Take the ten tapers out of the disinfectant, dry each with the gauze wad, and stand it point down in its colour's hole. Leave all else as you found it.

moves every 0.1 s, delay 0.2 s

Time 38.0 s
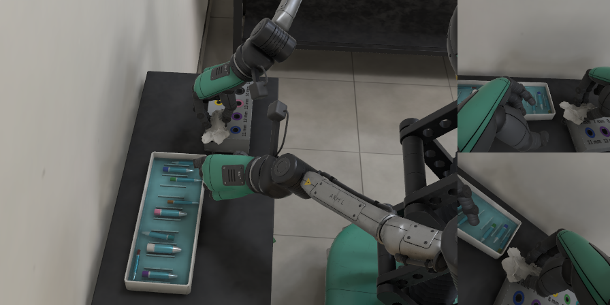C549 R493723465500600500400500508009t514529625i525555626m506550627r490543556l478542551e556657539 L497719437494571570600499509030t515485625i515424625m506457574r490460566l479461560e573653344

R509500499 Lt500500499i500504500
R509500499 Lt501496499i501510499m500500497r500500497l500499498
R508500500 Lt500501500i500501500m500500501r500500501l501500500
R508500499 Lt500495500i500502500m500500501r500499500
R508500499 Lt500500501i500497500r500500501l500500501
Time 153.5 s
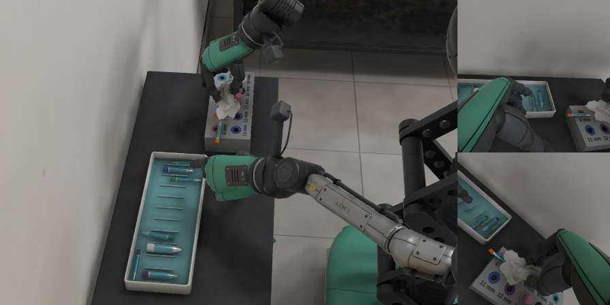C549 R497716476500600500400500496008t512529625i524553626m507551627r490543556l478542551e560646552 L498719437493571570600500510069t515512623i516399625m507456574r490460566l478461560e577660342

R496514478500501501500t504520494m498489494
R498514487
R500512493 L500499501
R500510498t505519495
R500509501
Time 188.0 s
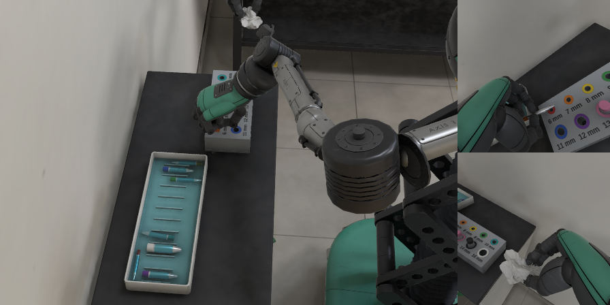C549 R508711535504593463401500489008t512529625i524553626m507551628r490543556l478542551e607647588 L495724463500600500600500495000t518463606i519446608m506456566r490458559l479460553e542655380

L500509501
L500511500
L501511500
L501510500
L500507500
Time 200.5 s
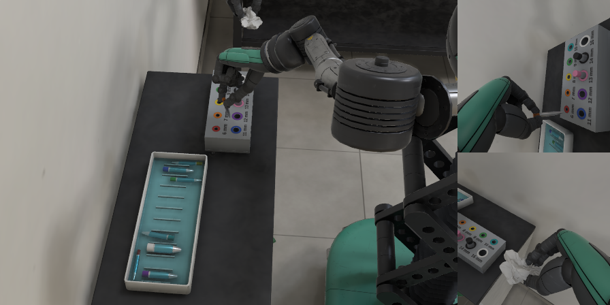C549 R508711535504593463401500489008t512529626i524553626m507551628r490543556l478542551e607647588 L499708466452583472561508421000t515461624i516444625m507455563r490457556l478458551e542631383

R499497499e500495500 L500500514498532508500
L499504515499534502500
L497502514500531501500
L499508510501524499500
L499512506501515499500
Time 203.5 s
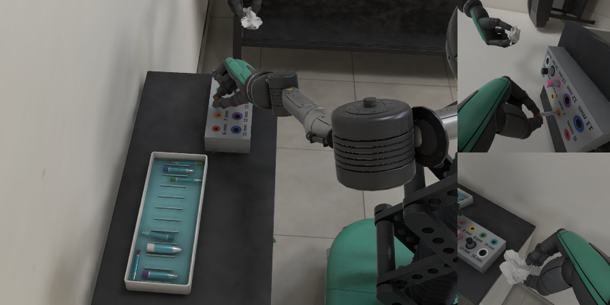C549 R508711535504593463401500489008t512529626i524553626m507551628r490543556l478542551e607647588 L495720478432572513492511401000t516461624i516444625m507455563r490457556l478458551e543642378

L500505500
L500506500
L500506500
L500506500
L500505500
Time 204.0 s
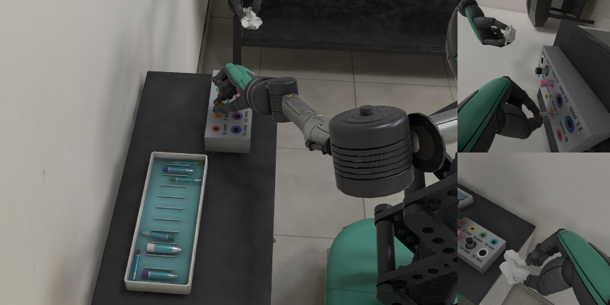C549 R508711535504593463401500489008t512529626i524553626m507551628r490543556l478542551e607647588 L495723477432572513492511401000t516461624i516444625m507455563r490457556l478458551e543645377

L500505500
L500504500
hold
hold
Lt501488496
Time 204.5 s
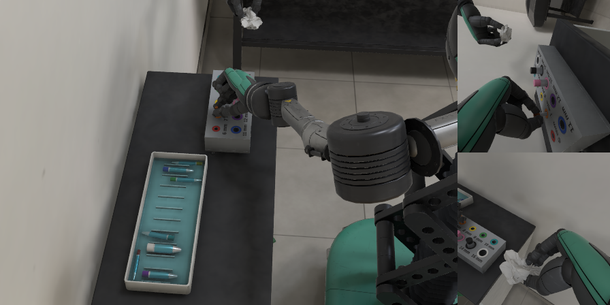C549 R508711535504593463401500489008t512529626i524553626m507551628r490543556l478542551e607647588 L495726478432572513492511401000t516461624i516444625m507455563r490457556l478458551e543647378

Lt500494498i501506498
Lt501500500i500499500
Lt500501500
Lt501502500i500499500
Lt500502500i499498500
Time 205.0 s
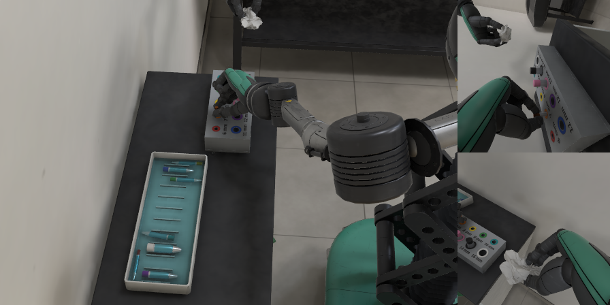C549 R508711535504593463401500489008t512529626i524553626m507551628r490543556l478542551e607647588 L495726478432572513492511401000t516462624i516443625m507455563r490457556l478458551e543647378

Lt500503500i499497500
Lt500503500i499496500
Lt500504500m500501505r500502504l500502503
Lm500501504r500501503l501503505
Lm500501507r500502507l501502506
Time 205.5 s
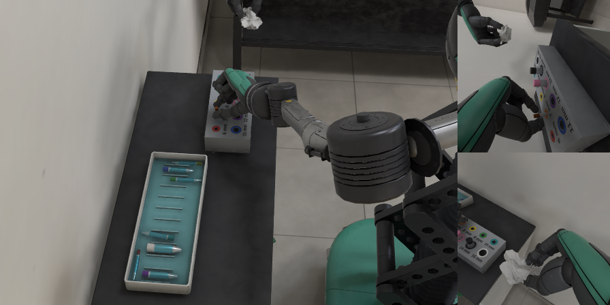C549 R508711535504593463401500489008t512529626i524553626m507551628r490543556l478542551e607647588 L495726478432572513492511401004t516466624i515439625m507455563r490457556l478458551e543647378

L500496499t499501500r500501504
L501491500m499499504r500500504l500500504
L502484500m499499503r500500502l500500502e501484499
L503478500r500500502l500500502e502478498
L504475499m500500502e503476498
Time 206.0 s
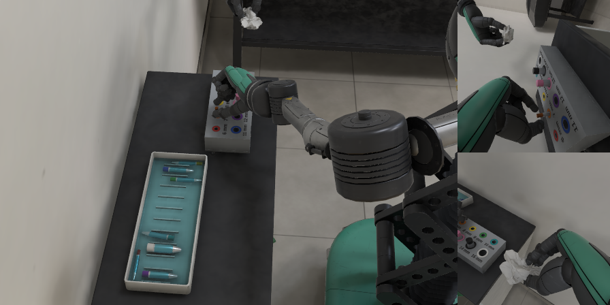C549 R508711535504593463401500489008t512529626i524553626m507551628r490543556l478542551e607647588 L495724477432572513492511401006t515468624i515438625m506456571r490459563l478461558e543646377

L505477499r500501501e503479499
L505483499m500500501r500501501e503485498
L503492500500500500500m500500501r500501501e502492498
Re501501500 L500497500e500498500
Le500499500
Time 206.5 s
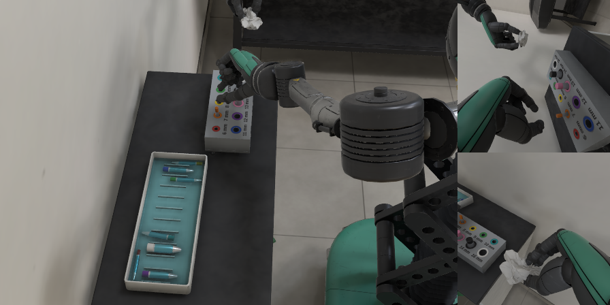C549 R508711535504593463401500489008t512529626i524553626m507551628r490543556l478542551e607647588 L498713477432572513492511401006t515468624i515438625m506456573r490460565l478461559e544636376

hold
Lt500501500
L498500496500498499500t500507500i500494500
L495501490500494497500t500510500i500491500
L489501480500489494500
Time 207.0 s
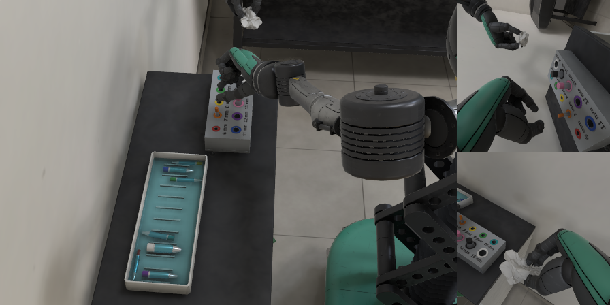C549 R508711535504593463401500489008t512529626i524553626m507551628r490543556l478542551e607647588 L497713477432572513492511401007t515469624i515437625m506456574r490460566l478461559e544635376

L483501470500483491500
L477501462501478489500e507494489
L475502457501476488500e509501483
L475502455502475487500e509508480
L475501454504475487500e510510480
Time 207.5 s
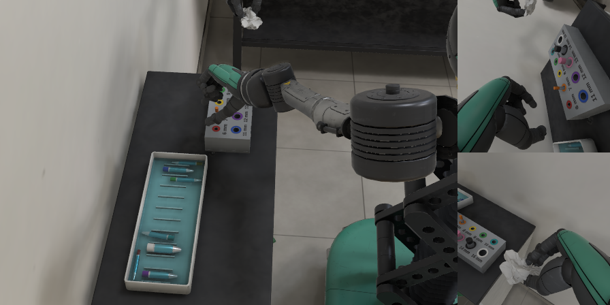C549 R508711535504593463401500489008t512529626i524553626m507551628r490543556l478542551e607647588 L490714462441581496521511403021t515478624i515429626m506456574r490460566l478461559e546632373

L474500454505474488500e510513481
L474499453506474488500e510510483
L475499453507475489500e508504488
L474499453508475490500
L475502453509475491500
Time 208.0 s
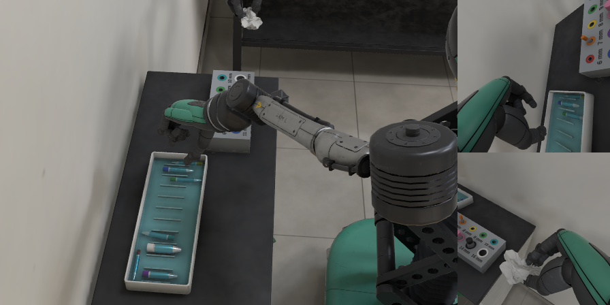C549 R508711535504593463401500489008t512529626i524553626m507551628r490543556l478542551e607647588 L477715438466592482564509424021t515478624i515429626m506456574r490460566l478461559e551638364

L475506454510475492500
L476512455510476493500
L476517455510477494500e500508499
L478520457510478495500
L480520461510479497500
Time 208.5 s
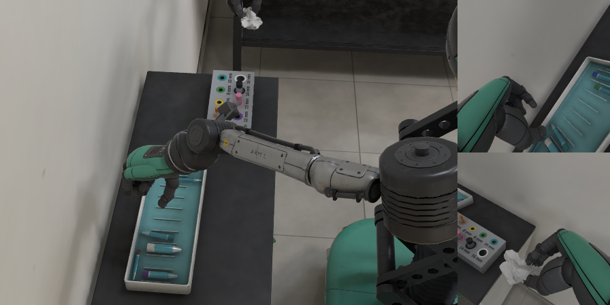C549 R508711535504593463401500489008t512529626i524553626m507551628r490543556l478542551e607647588 L465719414488599489591507460021t515478624i515429626m506456574r490460566l478461559e554640360

L484517468508483498500
L489512477505488499500
L493506487503493500500
L497502495
hold
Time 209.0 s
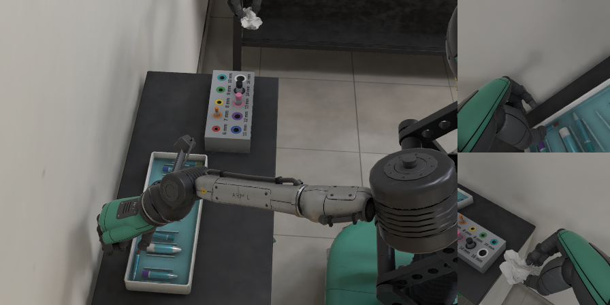C549 R508711535504593463401500489008t512529626i524553626m507551628r490543556l478542551e607647588 L457727398495600500599505490021t515478624i515429626m506456574r490460566l478461559e553646360

hold
L502505499499500500500
L503511498
L502515498
L500514499499500500500
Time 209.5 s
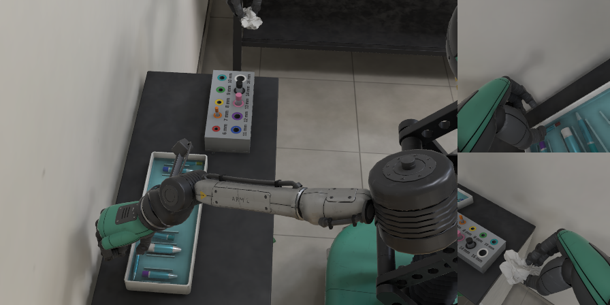C549 R508711535504593463401500489008t512529626i524553626m507551628r490543556l478542551e607647588 L457729398494600500599506491021t515478624i515429626m506456574r490460566l478461559e553647360

L500513500e495503506
L500510500
L500507500
L501505499
L500503500
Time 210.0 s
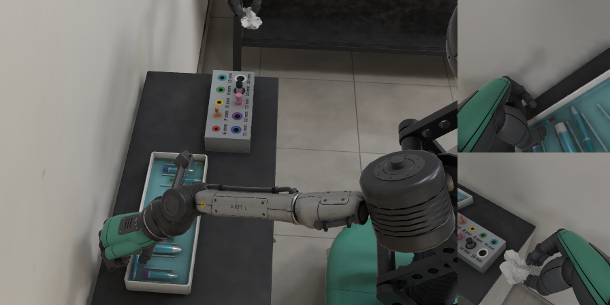C549 R508711535504593463401500489008t512529626i524553626m507551628r490543556l478542551e607647588 L457736397495600500599505491021t515478624i515429626m506456574r490460566l478461559e552649362

hold
L500501500
hold
Lt501500500
hold
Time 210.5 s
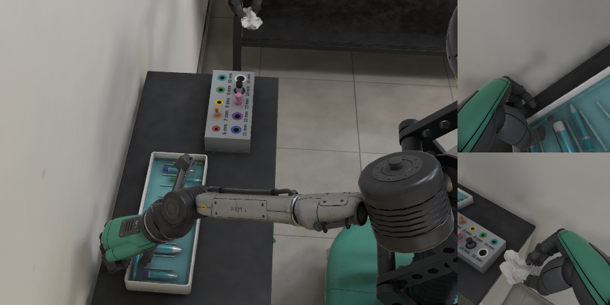C549 R508711535504593463401500489008t512529626i524553626m507551628r490543556l478542551e607647588 L457737397495600500599505491021t514478624i515429626m506456574r490460566l478461559e552650362

hold
L500500500
Lt501500501
L498500500
L497500500
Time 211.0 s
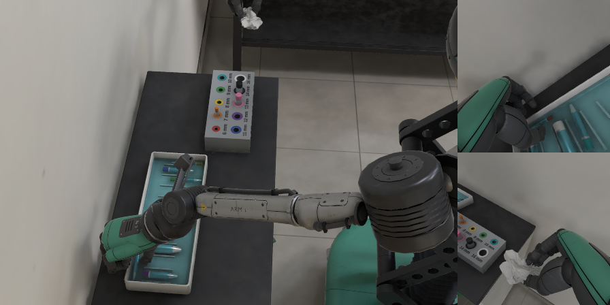C549 R508711535504593463401500489008t512529626i524553626m507551628r490543556l478542551e607647588 L457737397495600500599505491021t514478624i515429626m506456574r490460566l478461559e552650362

L497500500
L496501500t502498500
L496501501
L497500501t501497499
L498498500t501496499
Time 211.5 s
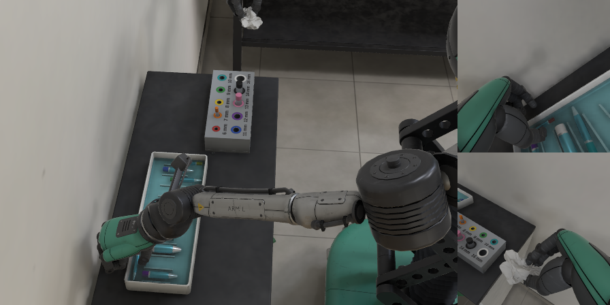C549 R508711535504593463401500489008t512529626i524553626m507551628r490543556l478542551e607647588 L456736397495600500599505491024t515481625i515429626m506456574r490460566l478461559e551650363

L499494500
L500487500t499500500
L501482500t499501500
L501483500
L500486500
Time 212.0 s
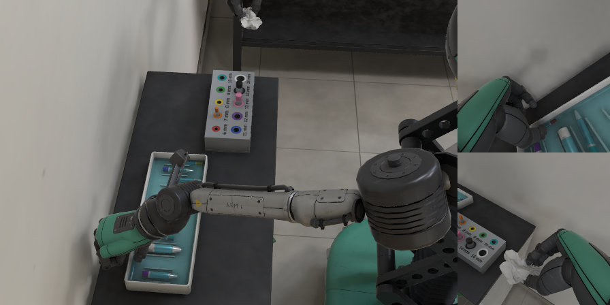C549 R508711535504593463401500489008t512529626i524553626m507551628r490543556l478542551e607647588 L455733397494600500599506491020t516477624i515429626m506456574r490460566l478461559e551649363

L500492500
hold
hold
L500499500
hold
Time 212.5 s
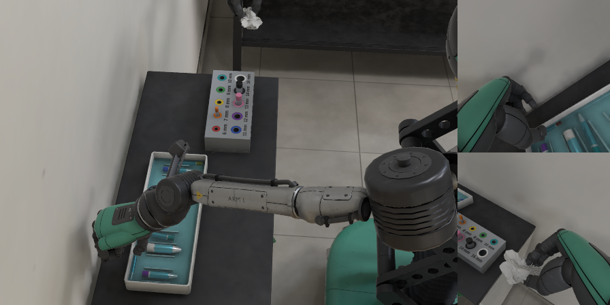C549 R508711535504593463401500489008t512529626i524553626m507551628r490543556l478542551e607647588 L455729397495600500599505491021t515478624i515429626m506456574r490460566l478461559e552647361

hold
hold
L500499500
hold
hold
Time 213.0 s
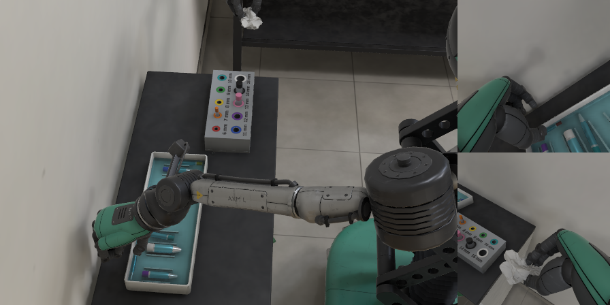C549 R508711535504593463401500489008t512529626i524553626m507551628r490543556l478542551e607647588 L455728397495600500599505491021t515478624i515429626m506456574r490460566l478461559e552647361

hold
L507500497500500499500t500505500i500494500
L516500493500500498500t500511500i500489500
L527499487501500497500t500515500i500485500e518493480
L533499484501500497500t500511500e523494476
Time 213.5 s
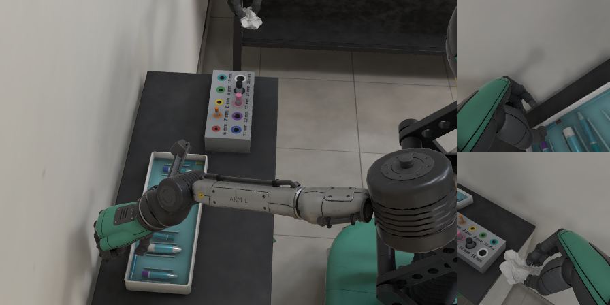C549 R508711535504593463401500489008t512529626i524553626m507551628r490543556l478542551e607647588 L457728397495600499599505491025t515481624i515425626m506456574r490460566l478461559e553647361

L530499485500500497500e522496479
L522500489500500497500e518501484
L511499495
hold
hold
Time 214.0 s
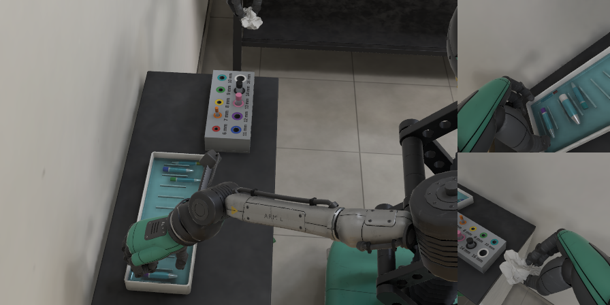C549 R509711535504593463401500489008t512529626i524553626m507551628r490543556l478542551e607647588 L470728390500600500600500491044t515494624i515413626m506456574r490460566l478461559e563645351

hold
hold
hold
hold
L501501499
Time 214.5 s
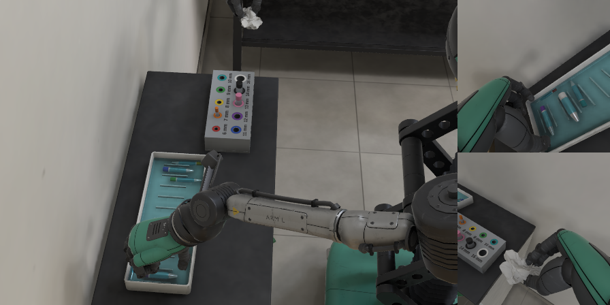C549 R508711535504593463401500489008t512529626i524553626m507551628r490543556l478542551e607647588 L471728390500600500600500491044t515494624i515413626m506456574r490460566l478461559e564645350

hold
hold
L500499500
hold
L500502501
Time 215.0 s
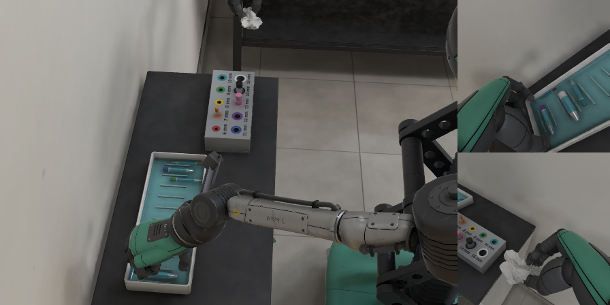C549 R508711535504593463401500489008t512529626i524553626m507551628r490543556l478542551e607647588 L471728390500600500600500491044t515494624i515413626m506456574r490460566l478461559e564645350

L499507502
L499511501
L500513500
L501514500
L500512500
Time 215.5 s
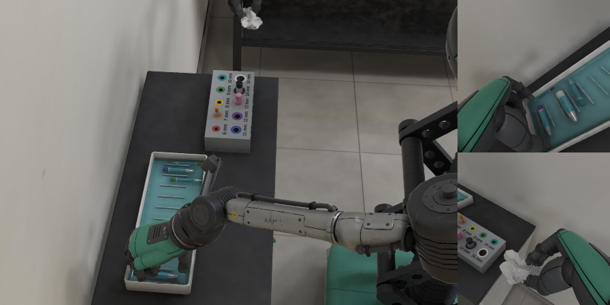C549 R508711535504593463401500489008t512529626i524553626m507551628r490543556l478542551e607647588 L471731390500600500600500491044t515494624i515413626m506456574r490460566l478461559e563646351

L500509500
L500505500
L500503500
L500502500
hold
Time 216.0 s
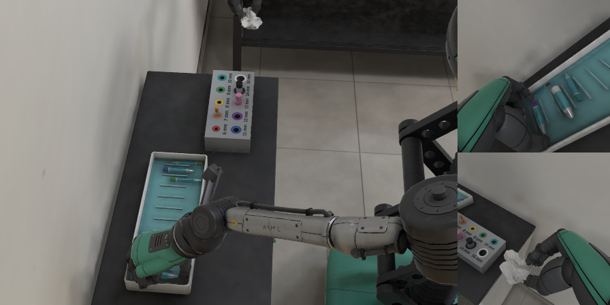C549 R508711535504593463401500489008t512529626i524553626m507551628r490543556l478542551e607647588 L471736390500600500600500491044t515494624i515413626m506456574r490460566l478461559e561648352

L500501500
Li499499500
hold
hold
Lt500495500i500503500
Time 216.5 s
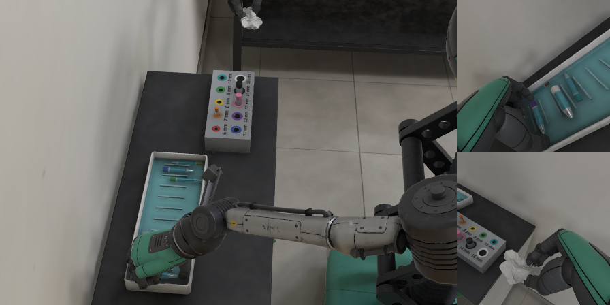C549 R508711535504593463401500489008t512529626i524553626m507551628r490543556l478542551e607647588 L471737390500600500600500491044t515493624i515413626m506456574r490460566l478461559e561648352

hold
Li500503500
Lt500496500i500504500
hold
Lt500498500i500502500
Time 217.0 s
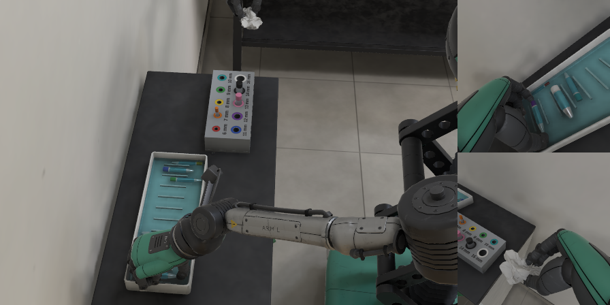C549 R508711535504593463401500489008t512529626i524553626m507551628r490543556l478542551e607647588 L471737390500600500600500491038t515489624i515416626m506456574r490460566l478461559e561649352

Lt501493500i501507500m500501497r500499498l501500498
Lt501492499i501508499m500500497r500500497
Lt501492499m500500497r500500497l501500497
Lt501491499i501509499m500500497r500500497
Lt500490499m500500497r500500497l501500498
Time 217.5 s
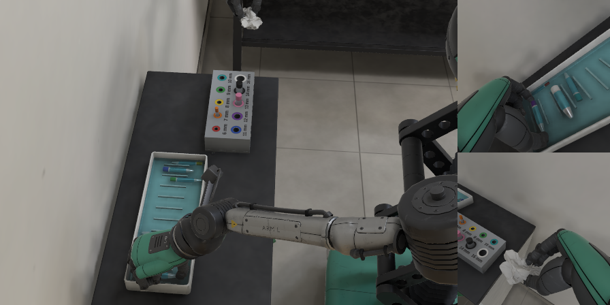C549 R508711535504593463401500489008t512529626i524553626m507551628r490543556l478542551e607647588 L471737390500600500600500491036t515488624i515417625m506456571r490460564l479460558e561649352

Lm500500497r500500497l500500498
Li500509500m500500497r500500497l500500498
hold
Lm500500497r500499497l500499498
hold
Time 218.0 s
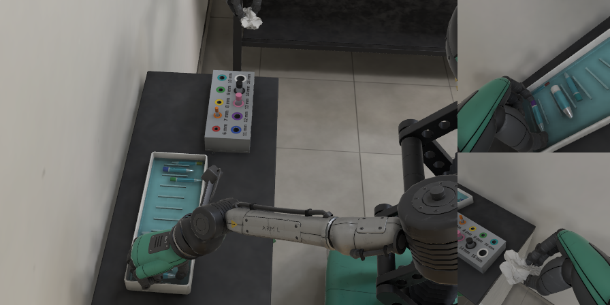C549 R508711535504593463401500489008t512529626i524553626m507551628r490543556l478542551e607647588 L471737390500600500600500491036t515487624i515417625m506456567r490460559l479460554e561649352

hold
L500499500i501510499m500499498r499499499l500499498
L500497500
L500495500
L501493500r500498499
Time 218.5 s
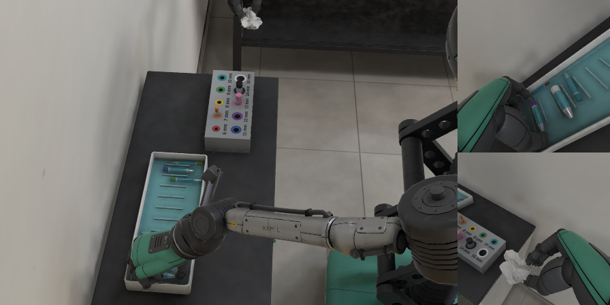C549 R508711535504593463401500489008t512529626i524553626m507551628r490543556l478542551e607647588 L471737390500600500600500491036t515488624i515417625m506455563r490459557l478459552e561649352

L501489501
L501486502500499500500
L501483505500497500500
L504482511500493500500
L508482523500487500500
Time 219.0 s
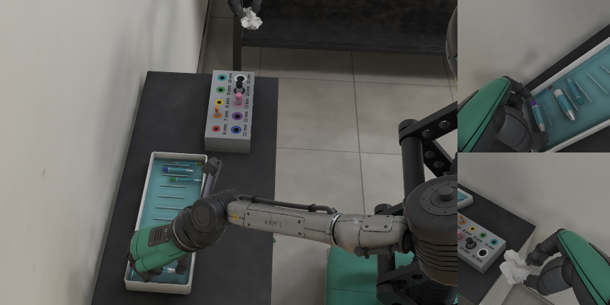C549 R508711535504593463401500489008t512529626i524553626m507551628r490543556l478542551e607647588 L471732391500600500600500492036t515488624i515418625m506455563r490457556l478459551e562647351

L512483534499480499500e488492511
L515483543499474499500e481492518
L517483548500471500500e475491526
L518487550500470500500
L518489551500469499500
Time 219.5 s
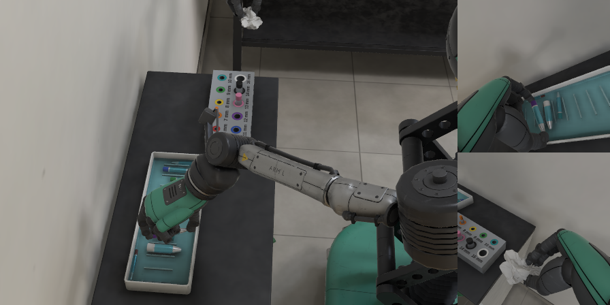C549 R508711535504593463401500489008t512529626i524553626m507551628r490543556l478542551e607647588 L476723406500600500597500524036t515488624i515418625m506455563r490457556l478459551e559644354

L519495552500469498500
L519498553500468499500e469501556
L519500553499468499500
L519500552499468499500
L519501552500469499500
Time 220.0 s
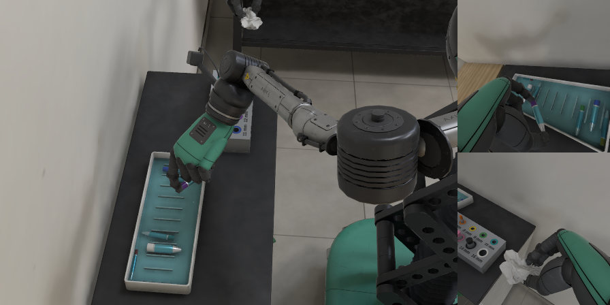C549 R508711535504593463401500489008t512529626i524553626m507551628r490543556l478542551e607647588 L485719432499600501569500572036t515488624i515418625m506455563r490457556l478459551e544643375

L519502551500469499500
L518502549500470499500e496515559
L517503545500472499500e501513555
L513502534500479500500
L509501522500486500500
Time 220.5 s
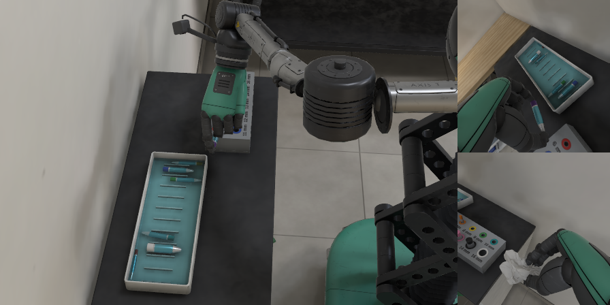C549 R508711535504593463401500489008t512529626i524553626m507551628r490543556l478542551e607647588 L495720458500600500521500598036t515488624i515418625m506455563r490457556l478459551e537650406

L504500510501493500500
L501500503
hold
hold
hold
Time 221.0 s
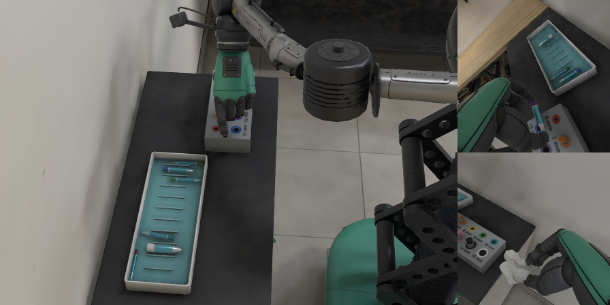C549 R508711535504593463401500489008t512529626i524553626m507551628r490543556l478542551e607647588 L498720466500600501503499600036t515488624i515418625m506455563r490457556l478459551e538654419

hold
hold
L499499500
hold
L500499500
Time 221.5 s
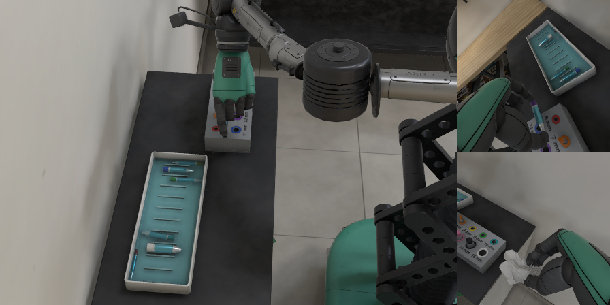C549 R508711535504593463401500489008t512529626i524553626m507551628r490543556l478542551e607647588 L498720466500600501504499600036t515488624i515418625m506455563r490457556l478459551e538654419

hold
hold
L500504500
L499508501
L500510501
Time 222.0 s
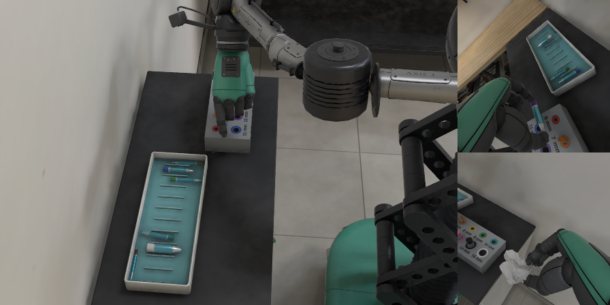C549 R508711535504593463401500489008t512529626i524553626m507551628r490543556l478542551e607647588 L497720466500600501504499600036t515488624i515418625m506455563r490457556l478459551e538654419

L500509500
L500509500
L500508500
L500506500
L500503500
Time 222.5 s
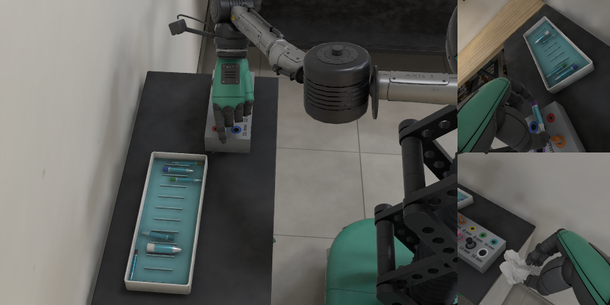C549 R508711535504593463401500489008t512529626i524553626m507551628r490543556l478542551e607647588 L497725466500600501504499600036t515488624i515418625m506455563r490457556l478459551e538656420

L500502500
hold
hold
hold
L501500500t500495500i500505500
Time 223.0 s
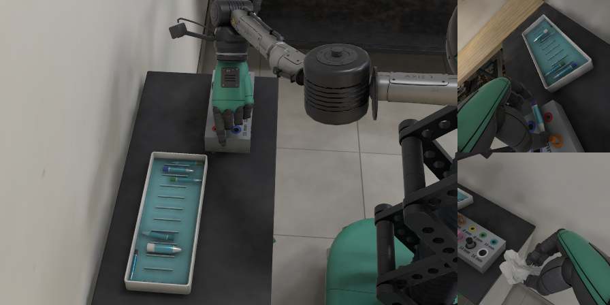C549 R508711535504593463401500489008t512529626i524553626m507551628r490543556l478542551e607647588 L497727466500600501504499600036t515488624i515418625m506455563r490457556l478459551e539657421

Lt500499500i500501500
Lt500501500i500499500
Lt500501500i500498500
Lt500502500i500498500
Lt500503500i500497500
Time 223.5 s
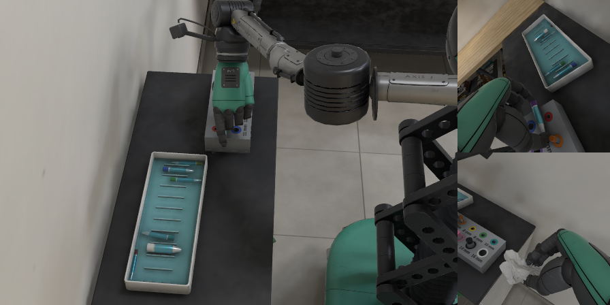C549 R508711535504593463401500489008t512529626i524553626m507551628r490543556l478542551e607647588 L497727466500600501504499600039t515489624i515416625m506455563r490457556l478459551e539657421

Lt500505500i500496500m500501504r500502504l500500502
Li500497500m500500506r500501504l500501503
Lm500500506r500502507l501502506
Lm500500506l500501503
L500499499m500501505r500500503
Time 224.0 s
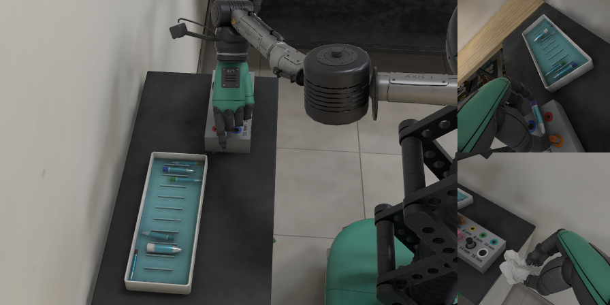C549 R508711535504593463401500489008t512529626i524553626m507551628r490543556l478542551e607647588 L497727466500600501504499600045t515494624i515412625m506456567r490458559l478459553e539657421

L500498499m500501504r500500502l500500502
L500494500r500500502
L500489500
R500500496 L500483500500501501500r500500502l501500502
R499500489502500500500 L500478499500502502500
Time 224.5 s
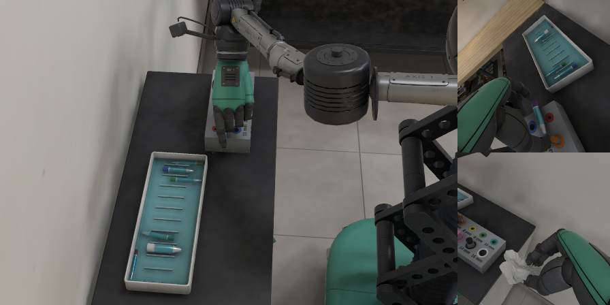C549 R508711535504593463401500489008t512529626i524553626m507551628r490543556l478542551e607647588 L497726466500600501504499600046t515495624i515412625m506457574r490459565l478460558e539657421

R497500477504500500500 L501479493500509505500e496482481
R494499463506501501500 L501485485501519511500
R493499453508502501500 L501491477503528515500
R492499447509502501500t504521494 L502495473506533518500l500501500
R491499446510502501500t504520494e456493479 L502496471508535518500
